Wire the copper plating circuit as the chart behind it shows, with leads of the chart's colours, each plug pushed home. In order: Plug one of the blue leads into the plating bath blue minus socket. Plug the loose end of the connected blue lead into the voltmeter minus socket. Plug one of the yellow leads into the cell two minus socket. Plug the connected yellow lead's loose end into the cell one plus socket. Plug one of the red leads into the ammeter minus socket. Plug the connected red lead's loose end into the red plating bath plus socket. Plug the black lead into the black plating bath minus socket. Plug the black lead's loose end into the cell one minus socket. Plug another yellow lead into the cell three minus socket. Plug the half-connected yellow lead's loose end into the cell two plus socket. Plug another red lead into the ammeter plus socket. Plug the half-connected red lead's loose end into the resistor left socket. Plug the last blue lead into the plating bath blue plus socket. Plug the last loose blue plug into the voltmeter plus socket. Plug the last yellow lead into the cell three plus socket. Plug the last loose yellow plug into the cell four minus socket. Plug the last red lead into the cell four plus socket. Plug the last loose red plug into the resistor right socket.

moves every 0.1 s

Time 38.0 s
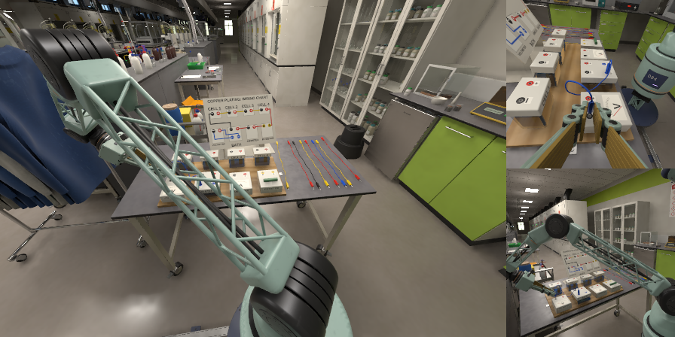C539 R390632406576565498497501400013e408514353

R500509500
R500509500
R500510500
R500511500
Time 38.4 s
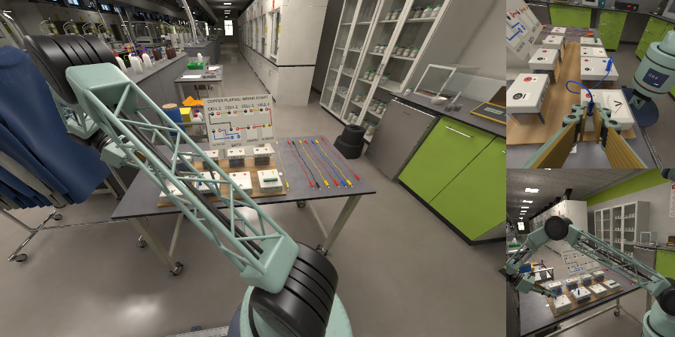C539 R390636406577564498496501400013e407516354

R500510500
R500510500
R500509500
hold
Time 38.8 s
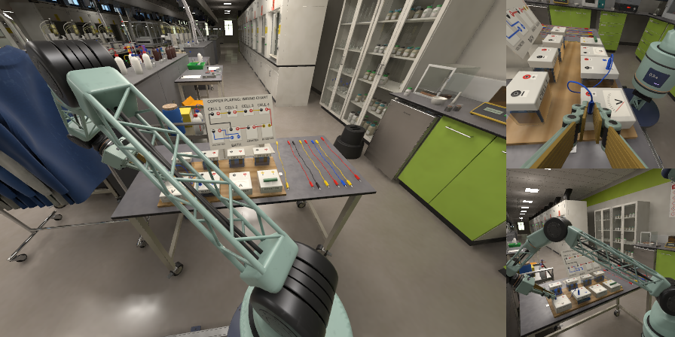C539 R390638406577563498496501400013e406518355

hold
hold
R501503500
R501500500500500502513
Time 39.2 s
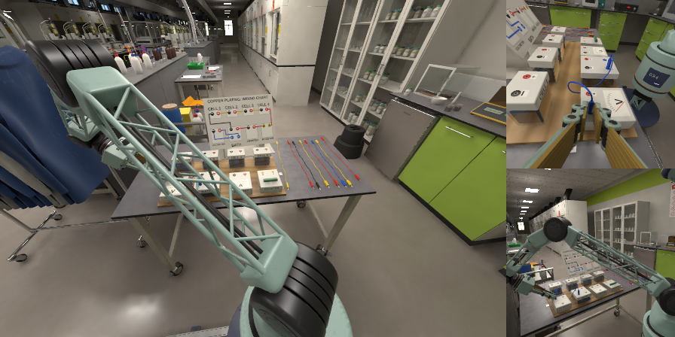C539 R390638406577564498497501400013e406517354

hold
R500500500
hold
hold
